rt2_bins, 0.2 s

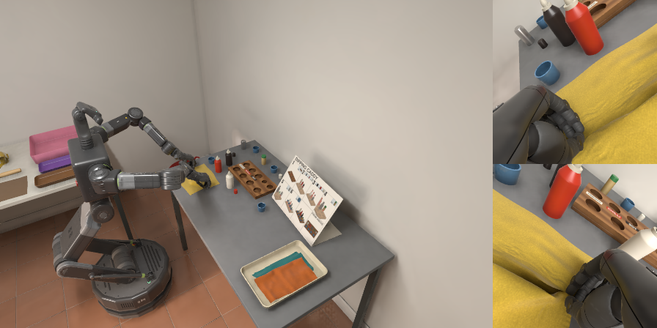R 560 -118 14, 3 10 -99, 100 2 4, 0, tips 16 44 121, 21 59 124, 4 58 124, -13 56 121, -28 58 109. L 558 93 12, 4 -10 -99, -100 4 -4, 0, tips 16 -44 120, 21 -56 123, 5 -57 122, -12 -57 121, -28 -60 110. Base. Camera 59 -1609 1281, 39 71 -58, 87 -49 -2

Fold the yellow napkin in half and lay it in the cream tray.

0 128 128 128 128 128 128 255 128 128 128 128 128 128 128 128 128 128 128 128 128 128 128 128 128 128 128 128 128 254 128 127 128 128 129 128 128 130 128 127 130 128 128 129 128 128 128 128
